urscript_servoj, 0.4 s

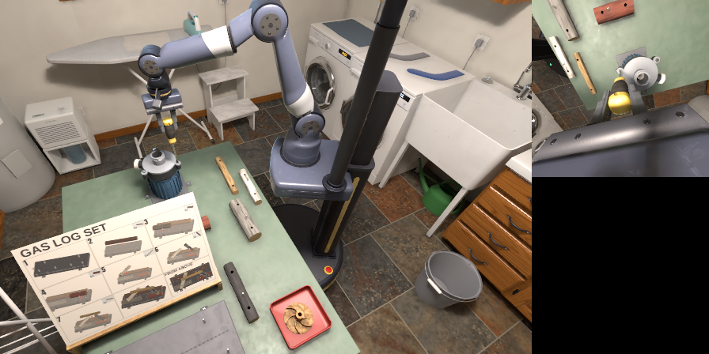R joints -11 30 74 1 76 71, 530 94 1125, 1 2 -100, 87 49 1, 31. Torso joints 572. Base. Camera 197 848 1724, 0 -68 -74, -100 -4 5
servoj([-0.1888, 0.5261, 1.2842, 0.0177, 1.3222, 1.2473])
rq_move(183)
set_torso([0.572])
set_base([0.000, 0.000, 0.0000])

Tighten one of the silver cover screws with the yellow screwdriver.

servoj([-0.1886, 0.5350, 1.2749, 0.0170, 1.3283, 1.7969])
rq_move(205)
